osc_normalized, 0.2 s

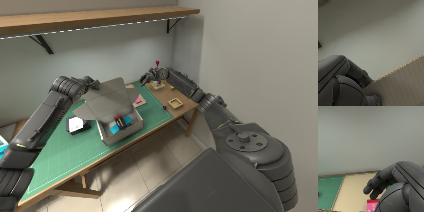R 684 -274 242, 23 71 -67, 95 -31 0, 26, tips 13 20 105, 20 58 106, 5 59 106, -8 33 55, -18 33 50. L 681 -19 313, 31 -34 -89, -94 1 -34, 0, tips 13 -33 104, 18 -45 105, 4 -44 105, -11 -42 103, -23 -44 92. Base. Head -33 47. Camera 122 -46 661, 57 -37 -73, -55 -84 0

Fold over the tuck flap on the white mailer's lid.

[0.000, 0.000, 0.000, 0.000, 0.000, 0.000, 0.35, 0.000, 0.000, 0.000, 0.000, 0.000, 0.000, 0.000, 0.000, 0.000, 0.000, 0.000, 0.000, 0.000, 0.000, 0.000, -0.060, 0.002, -0.010, 0.005, -0.216, -0.001, 1.00, 0.000, 0.000, 0.000, 0.000, 0.000, 0.000, 0.000, 0.000, 0.000, 0.000, 0.000, 0.000, 0.000, 0.000, 0.000, 0.000, 0.000, 0.000, 0.000, 0.000]
